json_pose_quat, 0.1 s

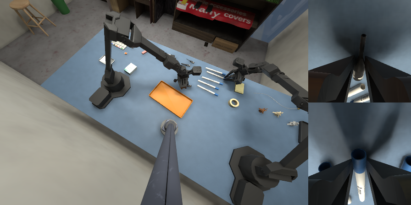R 529 -164 15, -4 50 -87, -100 -8 -1, 13. L 324 44 16, 22 -46 -86, 87 48 -4, 11. Camera -113 30 642, 30 20 -93, 54 -84 0
{"right": {"position": [0.529, -0.164, 0.015], "rotation": [0.176, -0.712, 0.653, 0.187], "gripper": 0.013}, "left": {"position": [0.324, 0.044, 0.016], "rotation": [0.218, 0.486, 0.833, -0.152], "gripper": 0.011}}

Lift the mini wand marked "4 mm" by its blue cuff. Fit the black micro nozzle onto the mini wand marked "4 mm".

{"right": {"position": [0.528, -0.164, 0.015], "rotation": [0.175, -0.711, 0.655, 0.187], "gripper": 0.009}, "left": {"position": [0.322, 0.045, 0.016], "rotation": [0.212, 0.488, 0.833, -0.149], "gripper": 0.006}}
